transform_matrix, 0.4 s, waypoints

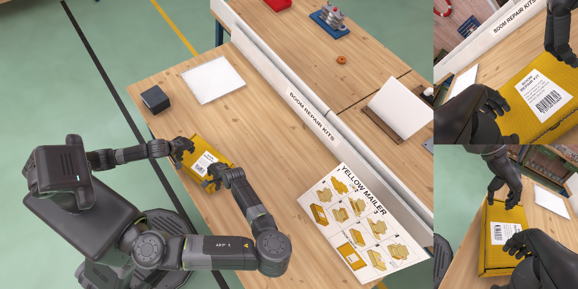R 365 -193 946, -19 1 -98, 59 80 -11, 60, tips 15 9 124, 21 84 126, 4 85 125, -12 84 122, -27 87 109. L 407 -11 920, 4 -1 -100, -97 22 -4, 40, tips 15 -19 124, 21 -74 126, 4 -74 126, -13 -74 122, -27 -76 110. Base. Camera 24 -417 2060, 39 25 -89, 55 -83 1
right matrix: -0.783 0.592 -0.191 0.365 0.602 0.798 0.005 -0.193 0.155 -0.111 -0.982 0.946; gripper: 0.060; thumb: 0.015 0.009 0.124; index: 0.021 0.084 0.126; middle: 0.004 0.085 0.125; ring: -0.012 0.084 0.122; little: -0.027 0.087 0.109
left matrix: -0.220 -0.975 0.040 0.407 -0.975 0.220 -0.011 -0.011 0.002 -0.041 -0.999 0.920; gripper: 0.040; thumb: 0.015 -0.019 0.124; index: 0.021 -0.074 0.126; middle: 0.004 -0.074 0.126; ring: -0.013 -0.074 0.122; little: -0.027 -0.076 0.110
base: 0.000 0.000 0.000

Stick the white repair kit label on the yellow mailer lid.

right matrix: -0.574 0.817 -0.059 0.367 0.818 0.575 0.004 -0.290 0.037 -0.046 -0.998 0.976; thumb: 0.015 0.010 0.124
left matrix: -0.311 -0.950 0.013 0.435 -0.951 0.310 -0.010 0.080 0.006 -0.015 -1.000 0.967; gripper: 0.050; thumb: 0.015 -0.014 0.124; index: 0.021 -0.079 0.126; middle: 0.004 -0.080 0.126; ring: -0.013 -0.080 0.122; little: -0.027 -0.082 0.110
